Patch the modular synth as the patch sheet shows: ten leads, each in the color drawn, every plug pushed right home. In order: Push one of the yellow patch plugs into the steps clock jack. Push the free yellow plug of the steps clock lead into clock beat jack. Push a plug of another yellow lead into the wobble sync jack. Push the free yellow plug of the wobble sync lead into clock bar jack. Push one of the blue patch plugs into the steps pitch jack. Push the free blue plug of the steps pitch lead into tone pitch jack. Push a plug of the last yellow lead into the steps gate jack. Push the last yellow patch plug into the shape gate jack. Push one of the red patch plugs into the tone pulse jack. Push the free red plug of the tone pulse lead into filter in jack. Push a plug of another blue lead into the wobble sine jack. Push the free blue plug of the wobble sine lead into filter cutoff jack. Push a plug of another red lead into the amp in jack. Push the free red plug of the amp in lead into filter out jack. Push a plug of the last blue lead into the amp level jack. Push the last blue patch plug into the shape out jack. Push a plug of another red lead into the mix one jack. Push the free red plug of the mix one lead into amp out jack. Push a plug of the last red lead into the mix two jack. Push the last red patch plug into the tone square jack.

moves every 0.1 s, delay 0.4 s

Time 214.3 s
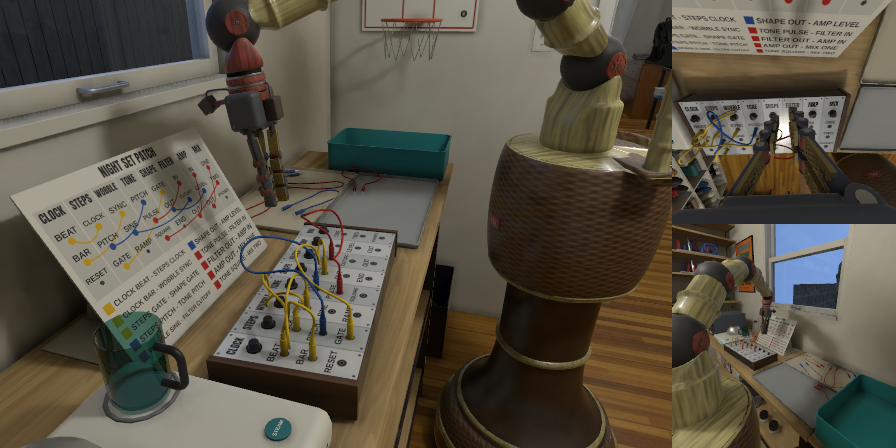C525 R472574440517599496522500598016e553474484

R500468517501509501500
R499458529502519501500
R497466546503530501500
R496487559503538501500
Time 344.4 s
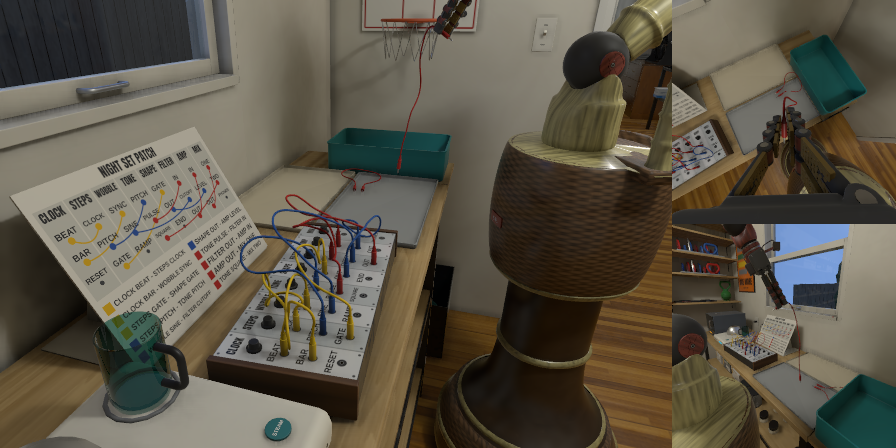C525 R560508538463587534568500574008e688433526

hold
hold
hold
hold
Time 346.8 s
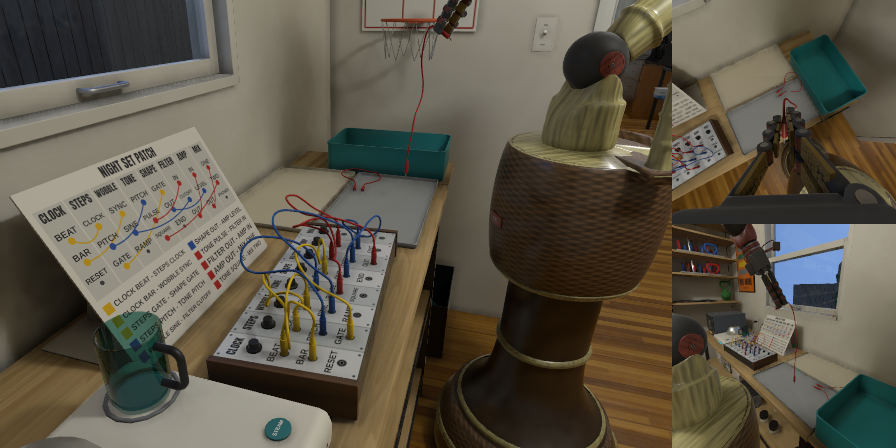C525 R560508538463587534568500574008e688433526

R501503499
R501511497
R500527491
R497540483
R488542469
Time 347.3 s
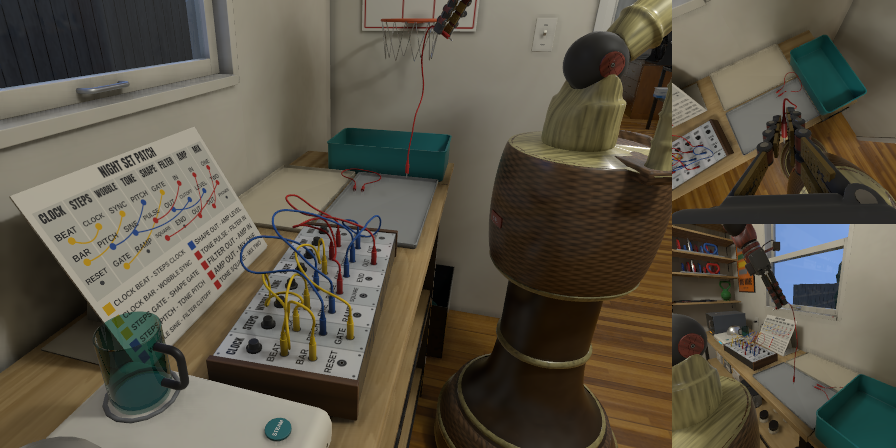C525 R560508538463587534568500574008e688433526

R479537456500499501500
R471531447502496506500
R469528445505493512500
R469526445508490518500
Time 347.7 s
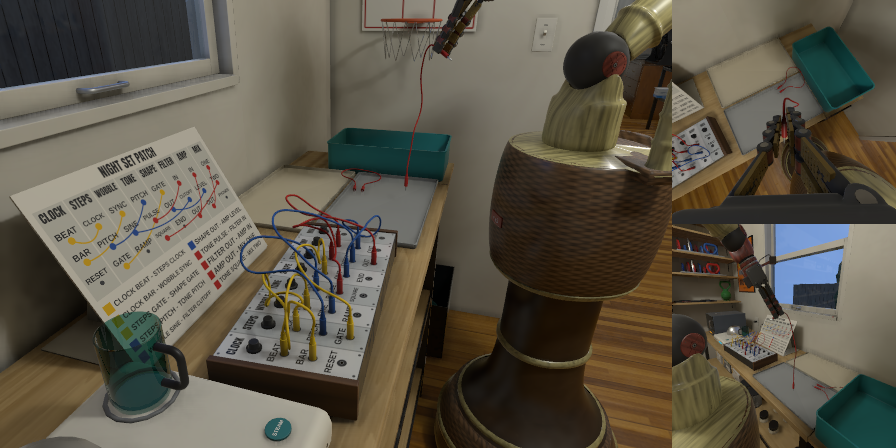C525 R560520533464587534568499573008e684433528

R470526446511488522500
R468528448512487524500
R465532452512486524500
R464539458511486524500
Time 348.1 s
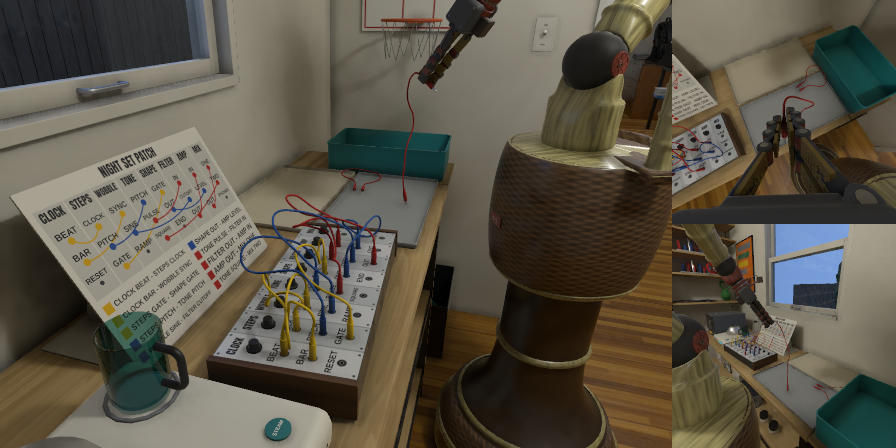C525 R548533511453580537564502577008e664431532

R465542465511486523500
R471537474509488520500
R478529482507491516500
R482524486506492514500
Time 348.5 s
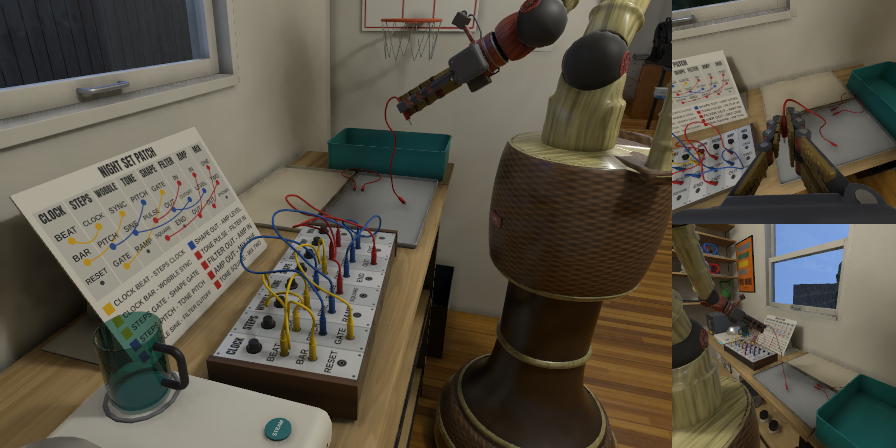C525 R534546490424553539548505587008e643438522

R482523487507493513500
R481525486507493512500
R480526485506493511500
R481526486506494511500
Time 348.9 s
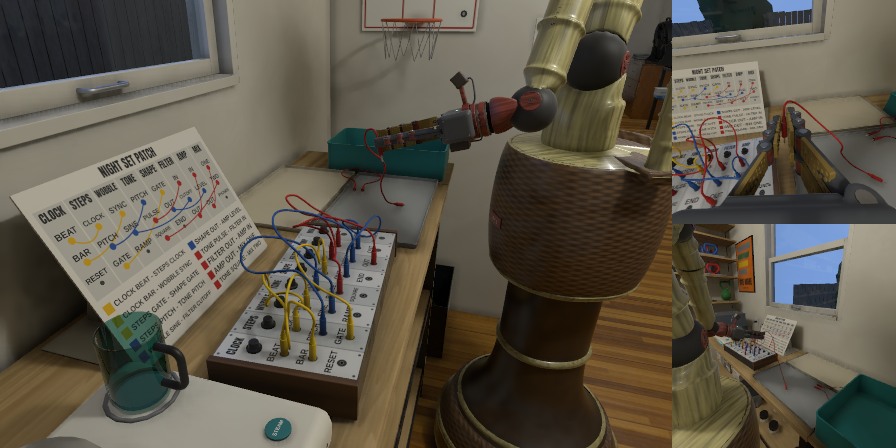C525 R522563479408524531533505594008e624459501

R480530485505495509500
R478538484503497506500
R481539487501498503500e468542473
R489532493
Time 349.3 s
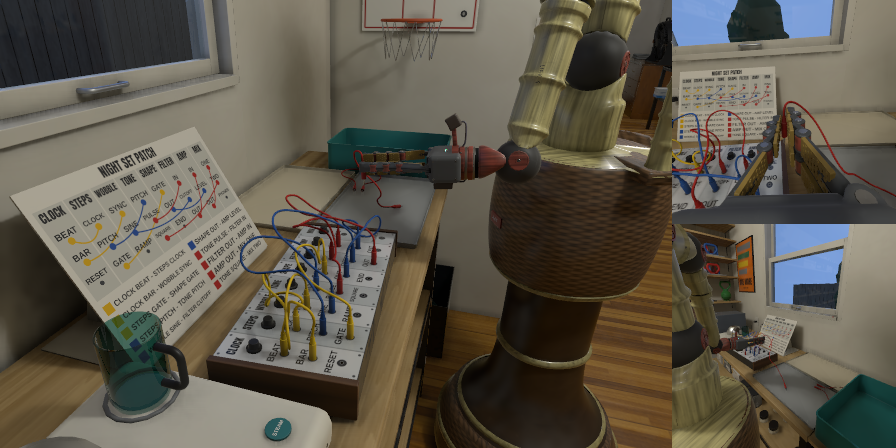C525 R515573472404508525525501597008e616472492

R496520499e483517486
R500509502e488508490
R501504502500500500500e491504492
Re495504496
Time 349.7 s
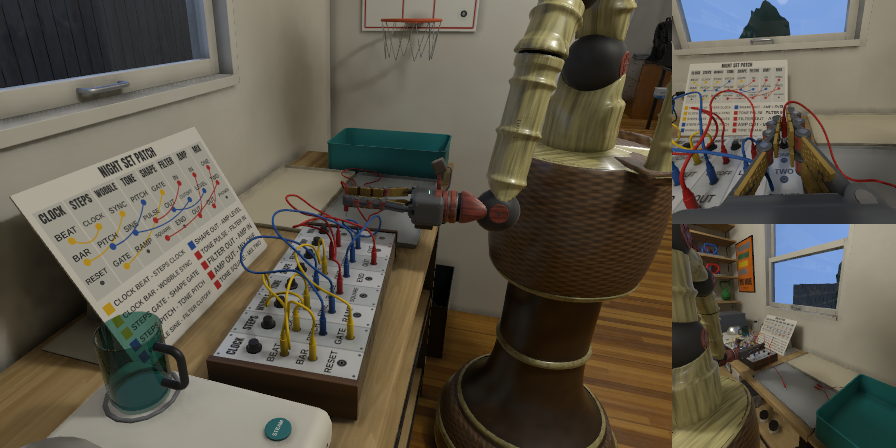C525 R507588466402500521521500598008e603489480

hold
hold
hold
hold
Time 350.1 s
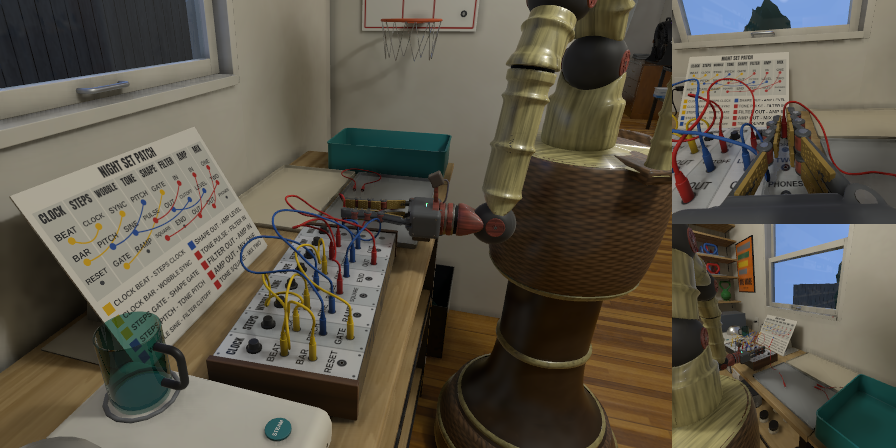C525 R507593466402500521521499598008e598494476

hold
R500498503
R500498504
hold
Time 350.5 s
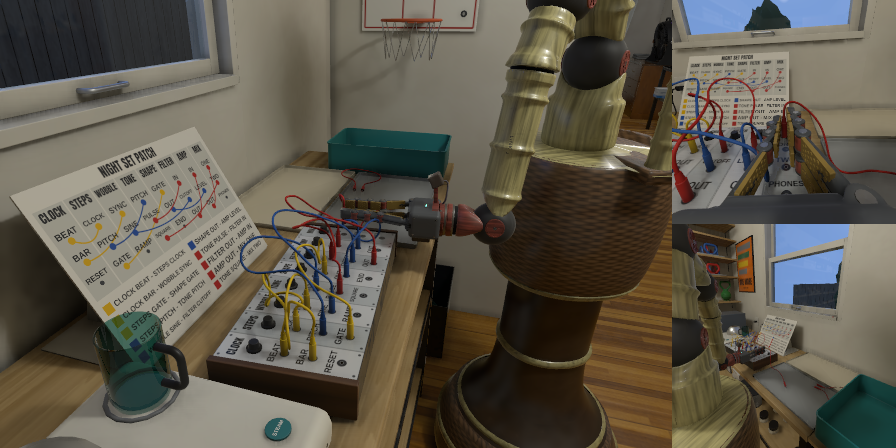C525 R507593465402500521521499598008e598494476

hold
hold
hold
hold
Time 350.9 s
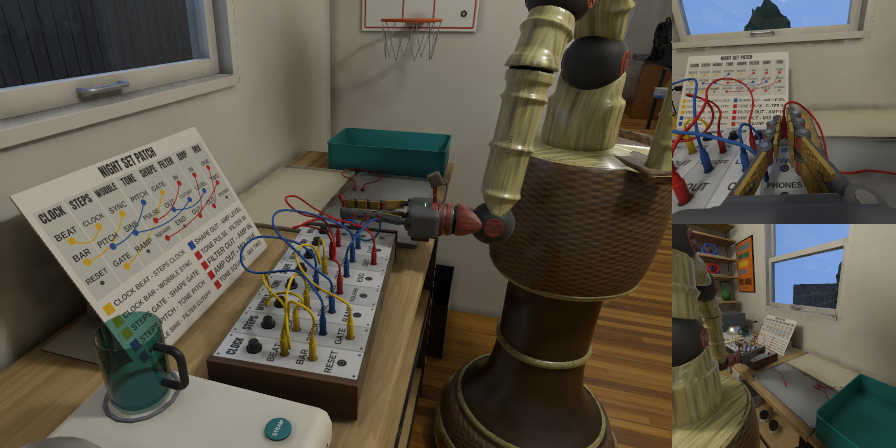C525 R506593466402500521521499598008e597494476

hold
hold
hold
hold
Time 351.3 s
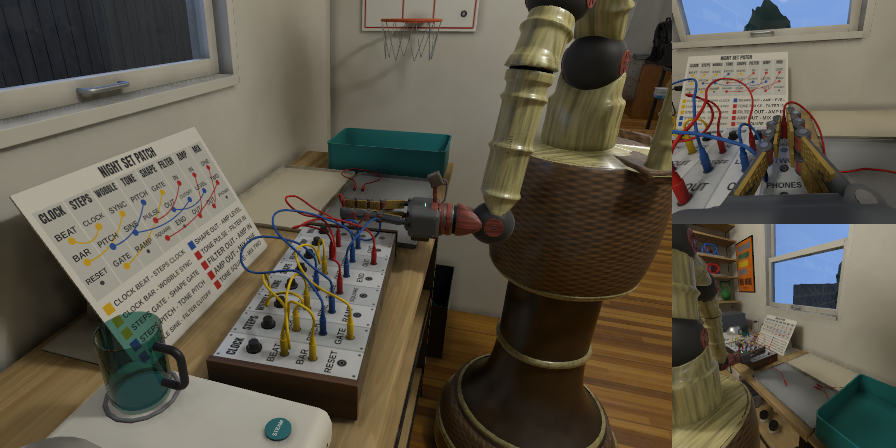C525 R506593466402500521521499598008e597494476

hold
hold
hold
hold
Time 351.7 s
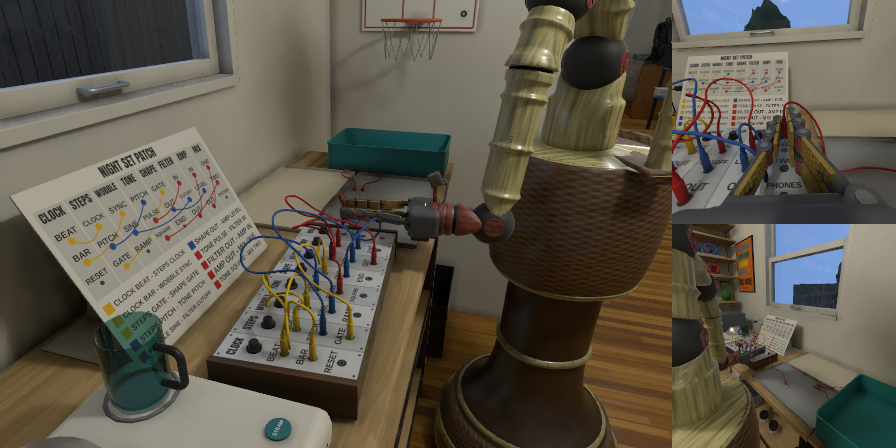C525 R506593466402500521521499598008e597494476

hold
hold
hold
hold
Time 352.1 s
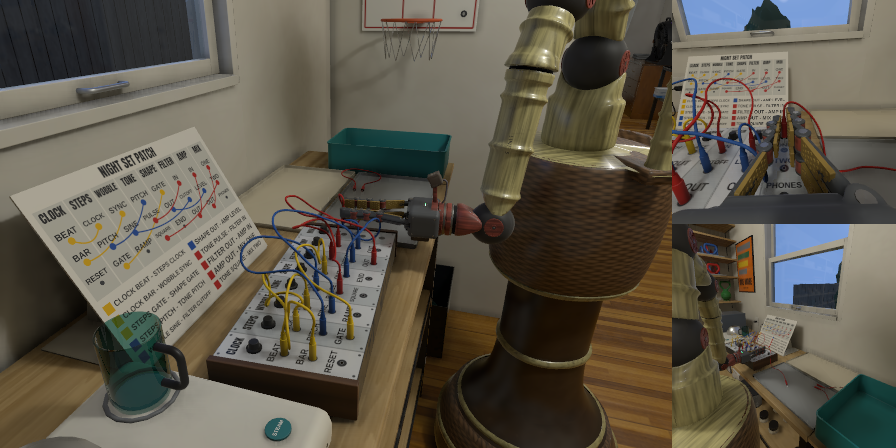C525 R506593466402500521521499598008e597494476

hold
hold
hold
hold
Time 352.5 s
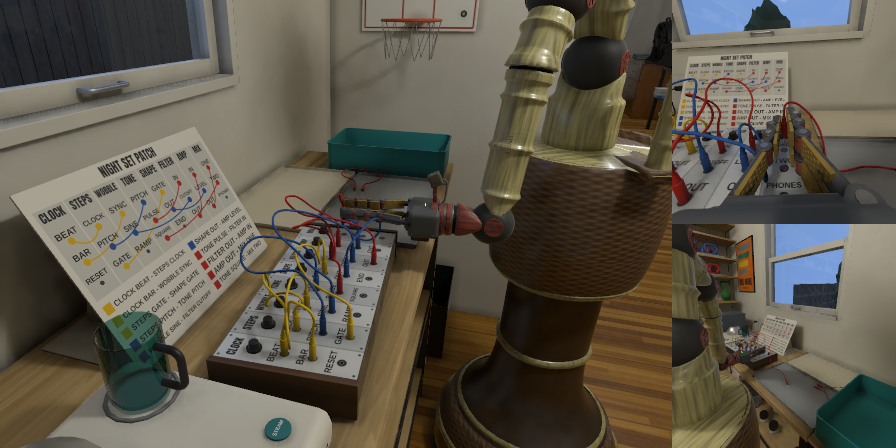C525 R506593466402500521521499598008e597494476

hold
hold
hold
hold
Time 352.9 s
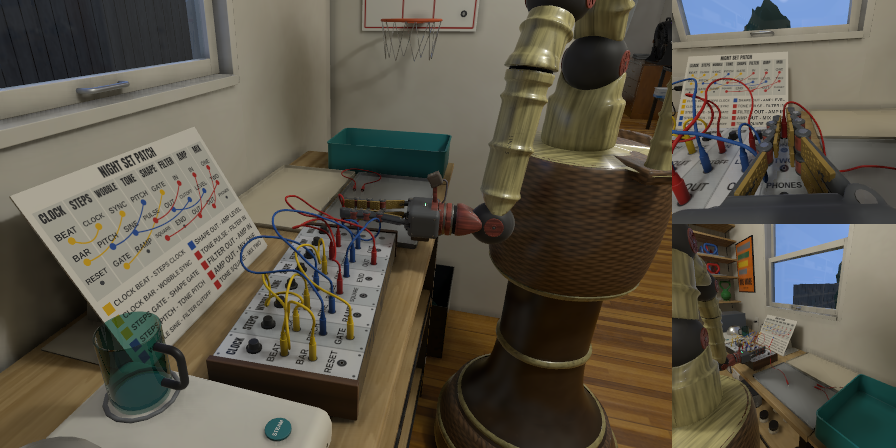C525 R506593466402500521521499598008e597494476

hold
hold
hold
hold
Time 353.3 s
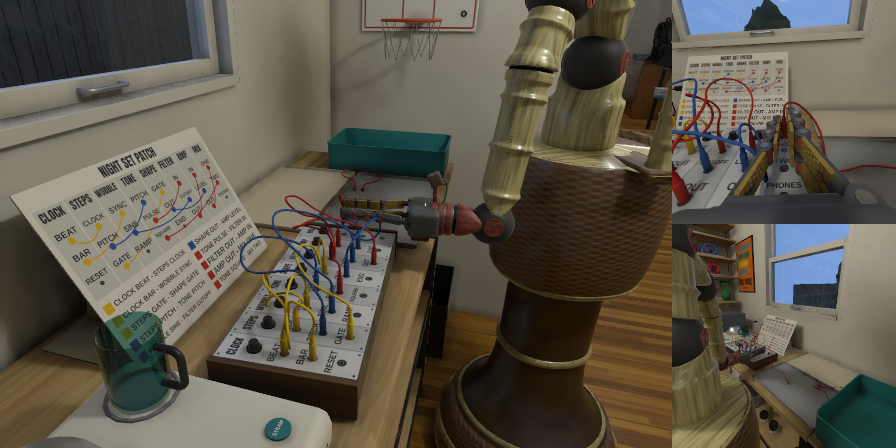C525 R506593466402500521521499598008e597494476

hold
hold
hold
hold
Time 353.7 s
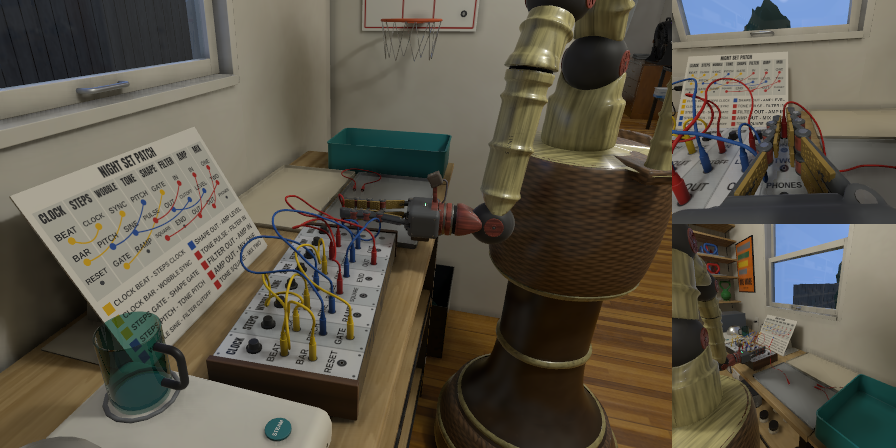C525 R506593466402500521521499598008e597494476

hold
hold
hold
hold
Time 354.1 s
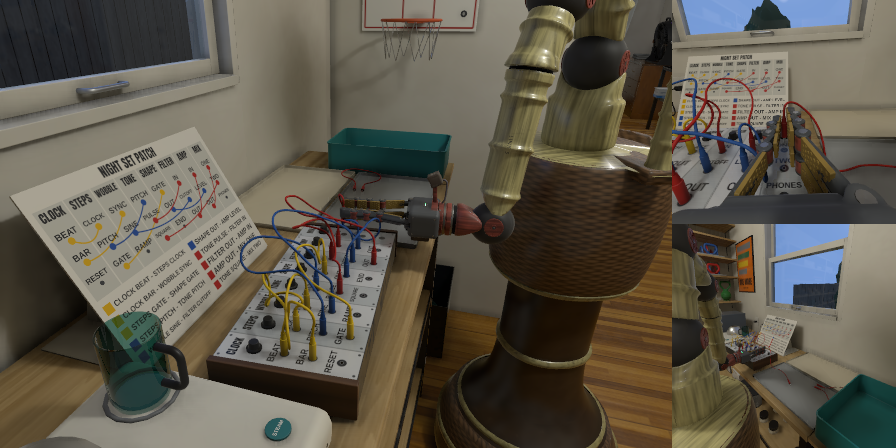C525 R506593466402500521521499598008e597494476

hold
hold
hold
hold
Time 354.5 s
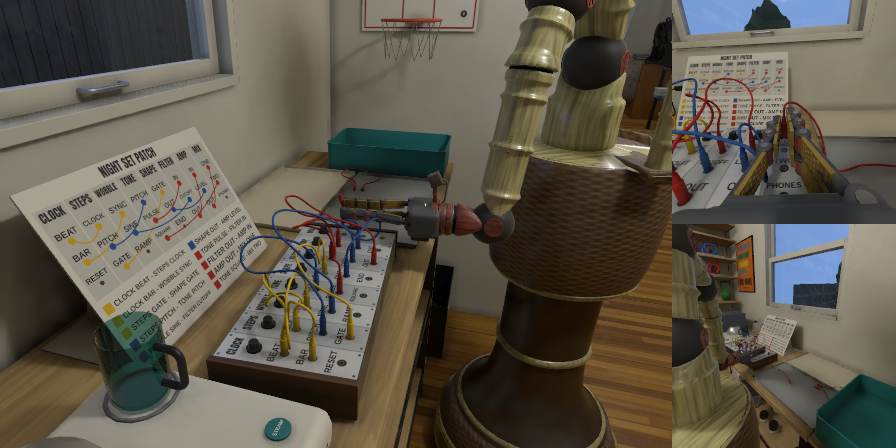C525 R506593466402500521521499598008e597494476

hold
hold
hold
hold
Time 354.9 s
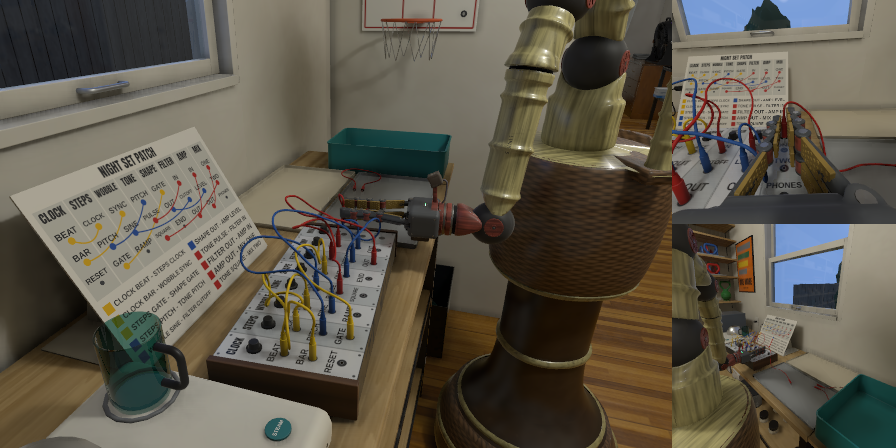C525 R506593466402500521521499598008e597494476

hold
hold
hold
hold
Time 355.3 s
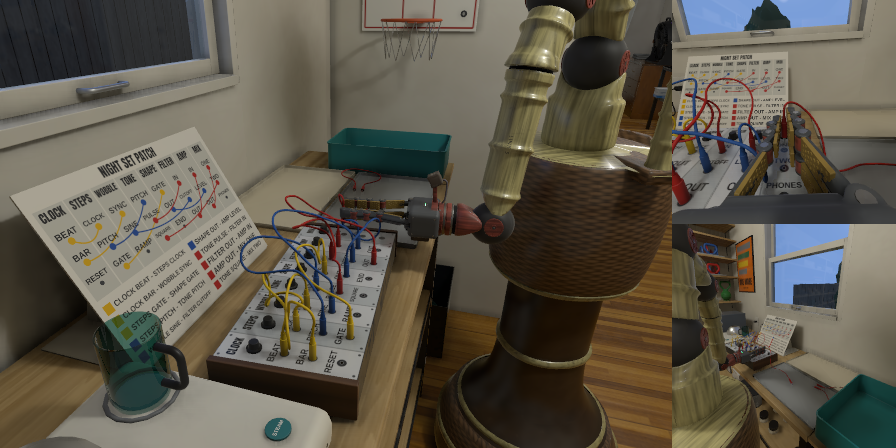C525 R506593466402500521521499598008e597494476

hold
hold
hold
hold
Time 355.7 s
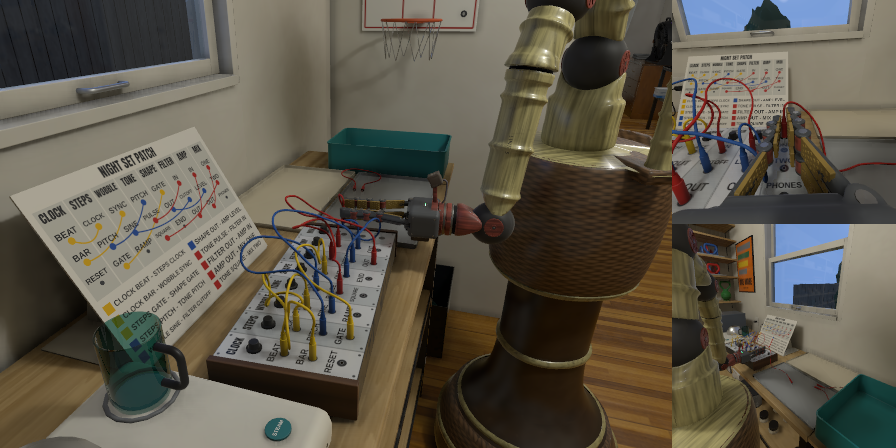C525 R506593466402500521521499598008e597494476

hold
hold
hold
hold
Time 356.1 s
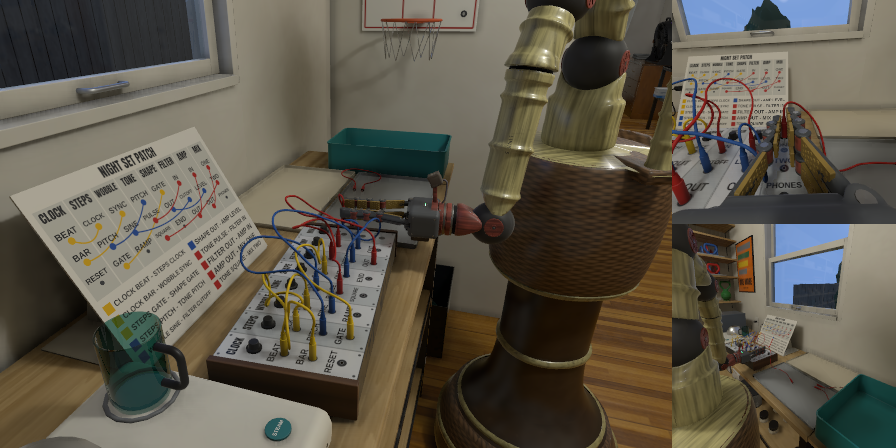C525 R506593466402500521521499598008e597494476

hold
hold
hold
hold
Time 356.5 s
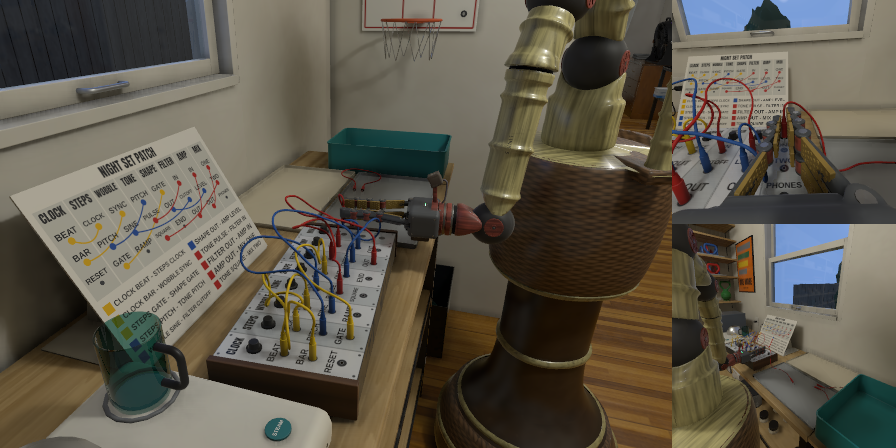C525 R506593466402500521521499598008e597494476

hold
hold
hold
hold
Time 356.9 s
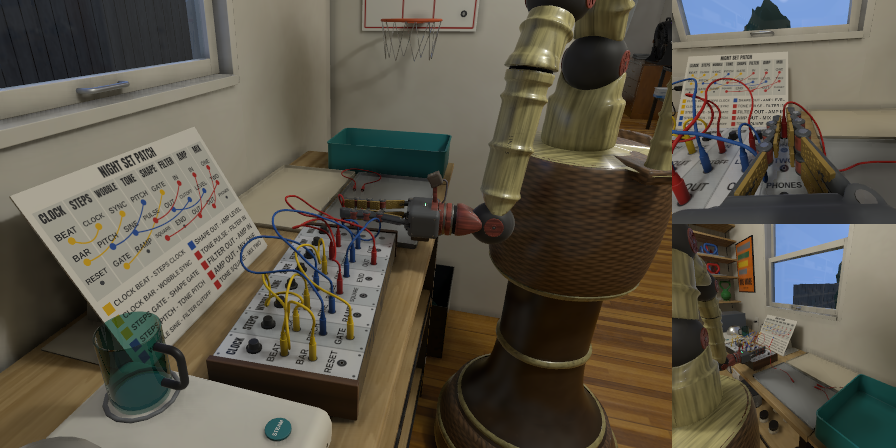C525 R506593466402500521521499598008e597494476

hold
hold
hold
hold
